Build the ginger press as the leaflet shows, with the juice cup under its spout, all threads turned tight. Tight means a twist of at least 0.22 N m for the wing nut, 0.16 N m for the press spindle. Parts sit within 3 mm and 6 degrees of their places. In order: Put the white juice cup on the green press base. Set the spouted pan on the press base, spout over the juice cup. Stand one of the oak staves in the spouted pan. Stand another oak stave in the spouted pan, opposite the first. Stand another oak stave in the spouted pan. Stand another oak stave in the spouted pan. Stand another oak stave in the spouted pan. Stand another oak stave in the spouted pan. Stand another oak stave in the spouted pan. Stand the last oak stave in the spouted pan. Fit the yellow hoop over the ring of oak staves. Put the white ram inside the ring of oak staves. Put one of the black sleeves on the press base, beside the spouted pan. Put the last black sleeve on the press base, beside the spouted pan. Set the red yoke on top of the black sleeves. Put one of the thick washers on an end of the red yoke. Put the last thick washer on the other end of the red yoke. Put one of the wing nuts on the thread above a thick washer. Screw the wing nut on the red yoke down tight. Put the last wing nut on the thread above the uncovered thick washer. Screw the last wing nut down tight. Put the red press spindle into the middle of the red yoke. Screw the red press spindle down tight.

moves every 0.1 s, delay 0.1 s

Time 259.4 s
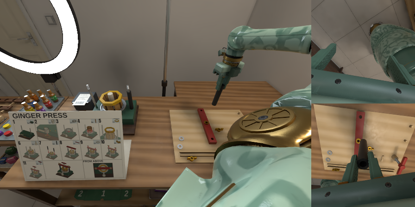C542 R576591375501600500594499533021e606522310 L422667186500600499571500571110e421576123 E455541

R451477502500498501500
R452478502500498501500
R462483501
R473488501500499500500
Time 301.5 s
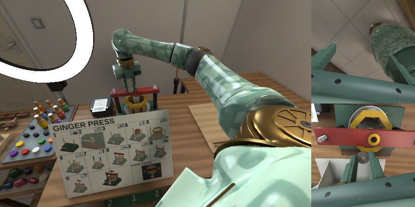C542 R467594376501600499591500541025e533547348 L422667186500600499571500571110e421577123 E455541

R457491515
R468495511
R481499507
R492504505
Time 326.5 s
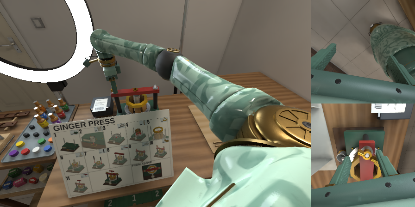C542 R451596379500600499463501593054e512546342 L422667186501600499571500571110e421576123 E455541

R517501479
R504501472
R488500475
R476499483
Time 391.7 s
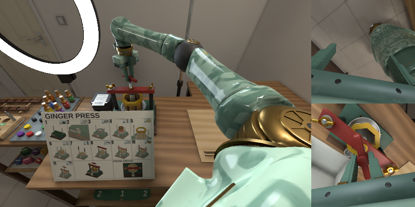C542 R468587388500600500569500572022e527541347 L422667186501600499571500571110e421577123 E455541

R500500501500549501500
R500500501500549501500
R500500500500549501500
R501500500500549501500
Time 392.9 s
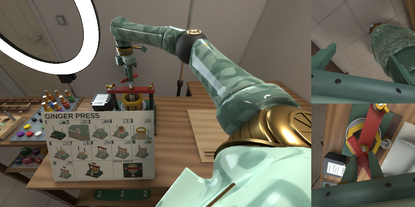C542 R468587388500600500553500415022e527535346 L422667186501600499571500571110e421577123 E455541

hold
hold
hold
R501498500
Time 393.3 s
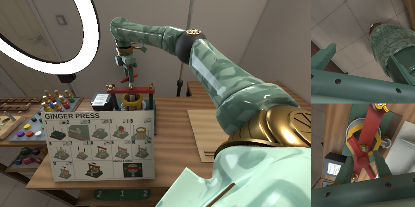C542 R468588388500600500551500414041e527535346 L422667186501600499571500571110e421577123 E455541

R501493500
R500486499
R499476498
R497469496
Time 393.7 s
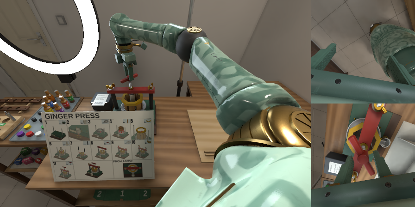C542 R468583388500600500551500414041e527533346 L422667186501600499571500571110e421577123 E455541

R492467489
R486469482
R483476479
R484485479
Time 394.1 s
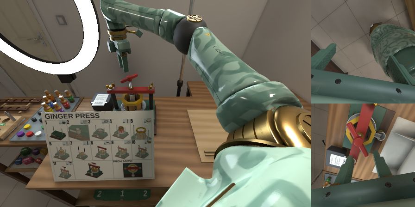C542 R463570383500600501551501414041e524526344 L422667186501600499571500571110e421577123 E455541

R488491484
R493495489
R497498495
hold
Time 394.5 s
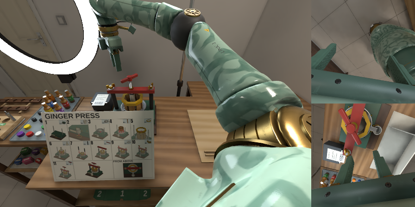C542 R459566376500600501551500414041e522523342 L422667186501600499571500571110e421577123 E455541

hold
hold
hold
hold
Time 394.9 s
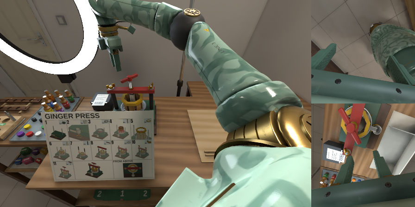C542 R459566376500600500551500414041e522523342 L422667186501600499571500571110e421577123 E455541

hold
hold
hold
hold
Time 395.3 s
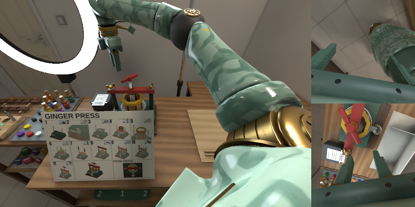C542 R459566377500600500551500414041e522523342 L422667186501600499571500571110e421577123 E455541

done
